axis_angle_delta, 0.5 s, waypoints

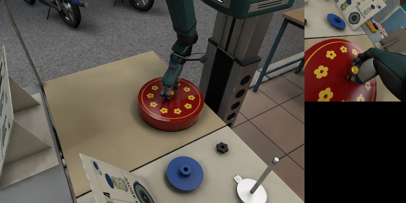R 334 137 81, -7 -4 -100, 91 41 -8, 28, tips 16 24 124, 24 67 125, 6 67 126. Base. Camera 700 705 701, -31 -64 -70, -90 44 1

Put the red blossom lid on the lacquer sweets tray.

position: 0.0 -0.1 3.5; rotation: -0.84 0.45 -0.30 0.1; gripper: 2.9; thumb: 0.0 0.0 0.0; index: 0.0 0.1 0.0; middle: 0.0 0.2 0.0
